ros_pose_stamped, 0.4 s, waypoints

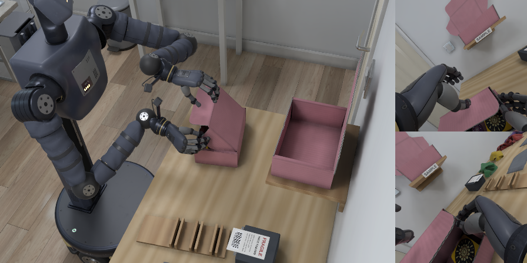R 550 -26 138, 85 46 -25, 47 -88 0, 0, tips 15 40 124, 20 53 126, 5 53 125, -12 51 120, -28 56 109. L 536 40 250, 54 0 -84, -84 -4 -53, 54, tips 15 -12 124, 21 -81 125, 4 -81 125, -12 -82 122, -27 -83 109. Base. Camera 931 -977 1313, -26 62 -74, 94 33 -6
right_pose: {position: {x: 0.5502, y: -0.0256, z: 0.1380}, orientation: {x: -0.767, y: -0.194, z: -0.593, w: 0.150}}
right_gripper: {position: 0.0000}
right_thumb: {thumb_x: 0.0149, thumb_y: 0.0395, thumb_z: 0.1242}
right_index: {index_x: 0.0203, index_y: 0.0534, index_z: 0.1256}
right_middle: {middle_x: 0.0046, middle_y: 0.0531, middle_z: 0.1249}
right_ring: {ring_x: -0.0119, ring_y: 0.0508, ring_z: 0.1202}
right_little: {little_x: -0.0275, little_y: 0.0561, little_z: 0.1086}
left_pose: {position: {x: 0.5362, y: 0.0398, z: 0.2504}, orientation: {x: -0.691, y: 0.667, z: -0.202, w: 0.192}}
left_gripper: {position: 0.0544}
left_thumb: {thumb_x: 0.0153, thumb_y: -0.0120, thumb_z: 0.1241}
left_index: {index_x: 0.0214, index_y: -0.0814, index_z: 0.1251}
left_middle: {middle_x: 0.0039, middle_y: -0.0813, middle_z: 0.1252}
left_ring: {ring_x: -0.0125, ring_y: -0.0817, ring_z: 0.1217}
left_little: {little_x: -0.0273, little_y: -0.0834, little_z: 0.1090}
base: {forward: 0.0000, left: 0.0000, turn_left: 0.000}

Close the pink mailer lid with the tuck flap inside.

right_pose: {position: {x: 0.5507, y: -0.0257, z: 0.1362}, orientation: {x: -0.770, y: -0.195, z: -0.589, w: 0.148}}
right_thumb: {thumb_x: 0.0154, thumb_y: 0.0613, thumb_z: 0.1153}
right_index: {index_x: 0.0196, index_y: 0.0386, index_z: 0.1191}
right_middle: {middle_x: 0.0041, middle_y: 0.0488, middle_z: 0.1225}
right_ring: {ring_x: -0.0124, ring_y: 0.0498, ring_z: 0.1199}
right_little: {little_x: -0.0274, little_y: 0.0560, little_z: 0.1085}
left_pose: {position: {x: 0.5346, y: 0.0280, z: 0.2421}, orientation: {x: -0.689, y: 0.669, z: -0.200, w: 0.192}}
left_thumb: {thumb_x: 0.0154, thumb_y: -0.0117, thumb_z: 0.1241}
left_index: {index_x: 0.0213, index_y: -0.0818, index_z: 0.1249}
left_middle: {middle_x: 0.0039, middle_y: -0.0817, middle_z: 0.1253}
left_ring: {ring_x: -0.0124, ring_y: -0.0818, ring_z: 0.1218}
left_little: {little_x: -0.0273, little_y: -0.0835, little_z: 0.1090}
base: {forward: 0.0000, left: 0.0000, turn_left: -0.001}
